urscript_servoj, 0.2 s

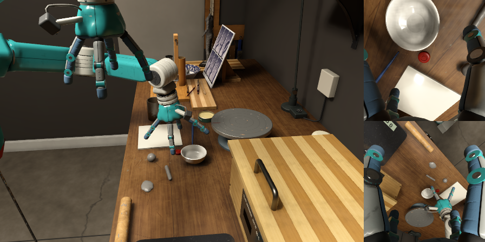R joints 121 15 -76 63 117 -97 -15, 412 78 1161, 0 0 -100, 0 100 0, 126, tips 0 -73 123, 72 0 123, 0 72 123, -72 0 123. L joints 53 54 -49 87 68 -84 116, 541 323 865, 16 -2 -99, -21 -98 -1, 126, tips 0 71 124, 96 0 108, 0 -71 124, -96 0 108. Torso joints 440. Camera 512 -424 1339, 5 87 -49, 100 -7 -2
servoj([2.1046, 0.2688, -1.3182, 1.0959, 2.0378, -1.6983, -0.2657]) # right
rq_move(0) # right
set_thumb([0.000, -0.073, 0.123]) # right
set_index([0.072, 0.000, 0.123]) # right
set_middle([0.000, 0.072, 0.123]) # right
set_ring([-0.072, 0.000, 0.123]) # right
servoj([0.9322, 0.9400, -0.8481, 1.5172, 1.1890, -1.4709, 2.0249]) # left
rq_move(0) # left
set_thumb([0.000, 0.071, 0.124]) # left
set_index([0.096, 0.000, 0.108]) # left
set_middle([0.000, -0.071, 0.124]) # left
set_ring([-0.096, 0.000, 0.108]) # left
set_torso([0.440])

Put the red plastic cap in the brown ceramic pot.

servoj([0.9316, 0.9424, -0.8492, 1.5141, 1.1975, -1.4652, 1.9768]) # left
rq_move(38) # left
set_thumb([0.000, 0.060, 0.123]) # left
set_middle([0.000, -0.060, 0.123]) # left
set_ring([-0.097, 0.000, 0.108]) # left
